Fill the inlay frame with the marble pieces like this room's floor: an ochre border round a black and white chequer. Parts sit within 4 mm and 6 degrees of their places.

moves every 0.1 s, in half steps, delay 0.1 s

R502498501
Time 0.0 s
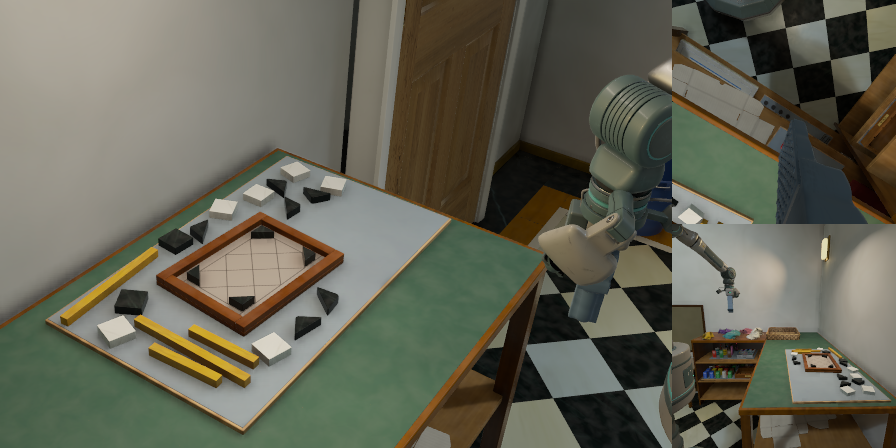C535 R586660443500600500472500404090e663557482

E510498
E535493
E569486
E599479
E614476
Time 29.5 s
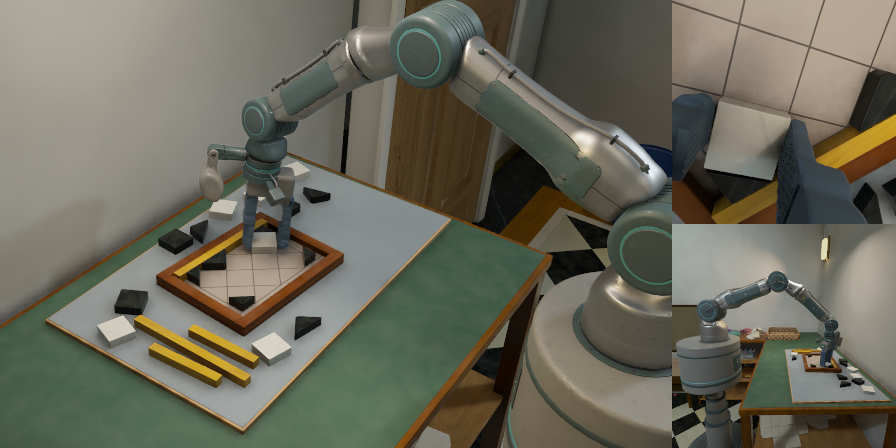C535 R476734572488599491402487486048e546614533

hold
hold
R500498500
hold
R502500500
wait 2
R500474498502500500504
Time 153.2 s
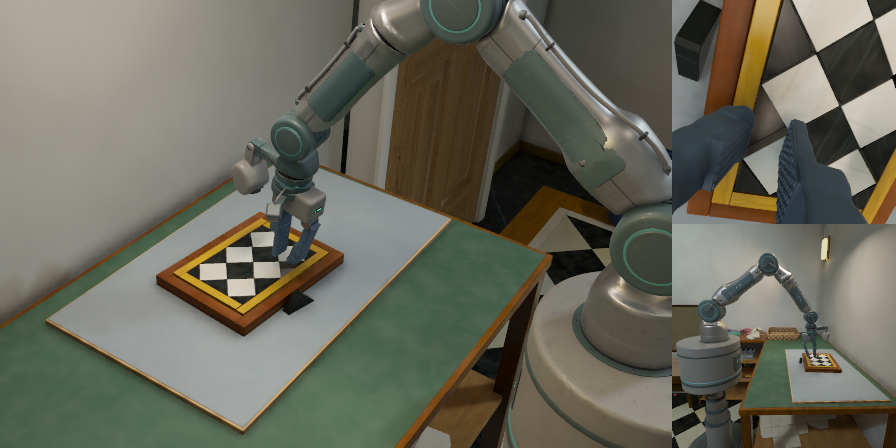C535 R491726555490599507422488561022e552591518

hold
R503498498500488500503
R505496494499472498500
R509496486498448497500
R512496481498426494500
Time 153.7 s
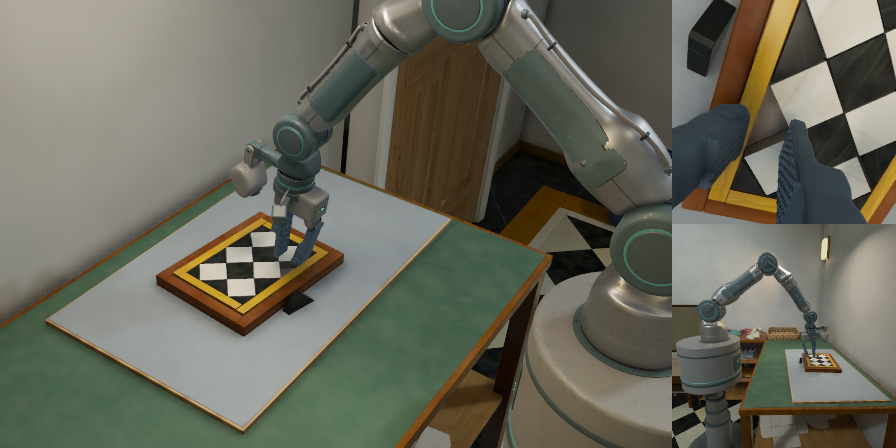C535 R492726554490599505411489544025e553591518

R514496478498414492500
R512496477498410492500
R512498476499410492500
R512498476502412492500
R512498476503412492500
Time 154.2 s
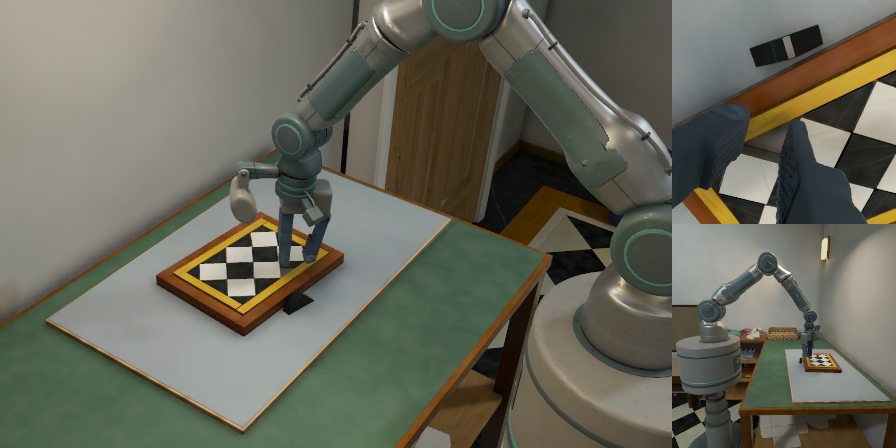C535 R495726549495600499403495475025e553590517

R512496477504412493500
R514498478504412493500
R514498478505410494500
R512498478506410494500
R510496476508412497500
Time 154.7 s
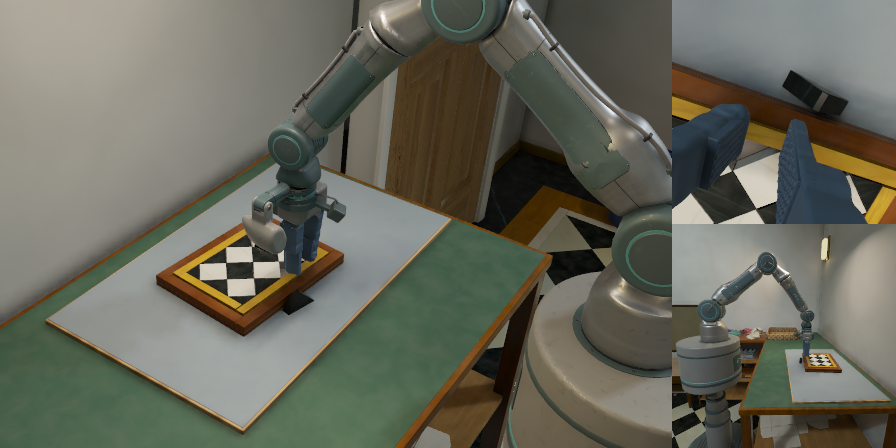C535 R498726542501600503458503409025e551589512

R513496476508412498500
R512496478508412500500
R512500479508412501500
R511502478506414500500
R513508478506422501500
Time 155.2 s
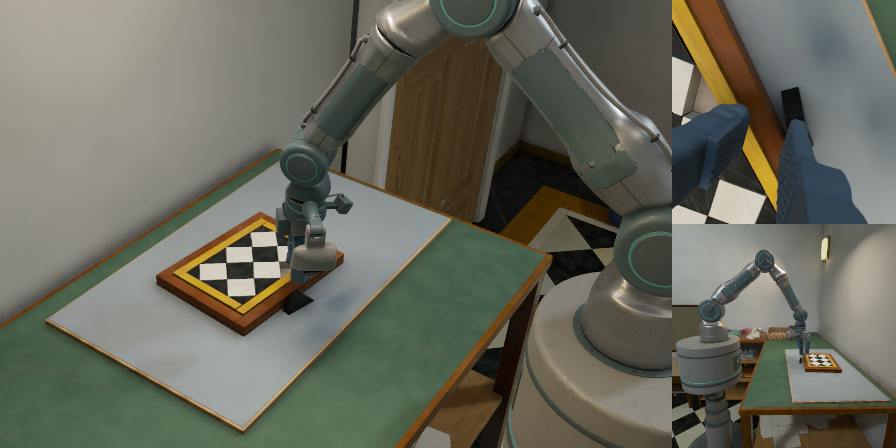C535 R501726537496599510535510407025e553585507

R511512483506432502500
R509516487504450502500
R506516492502470501500
R503510497500486503500
hold
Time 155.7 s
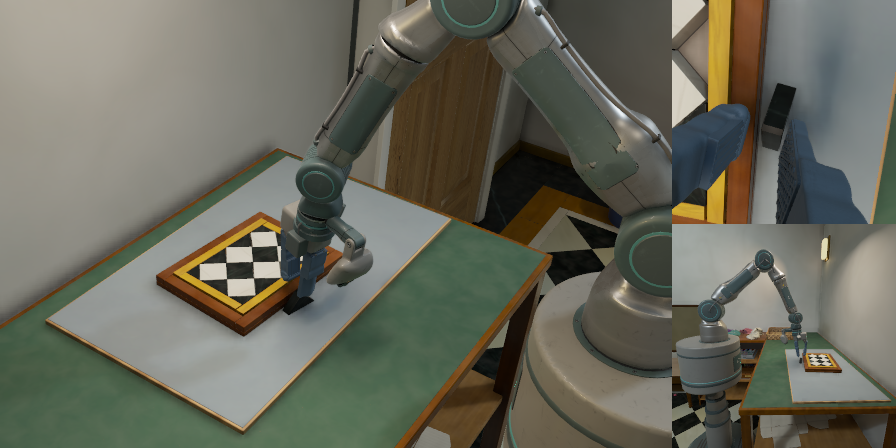C535 R502730534491599510568514428025e553585507

hold
hold
R503508500
R503518500500498500500
R501524499
R500520500
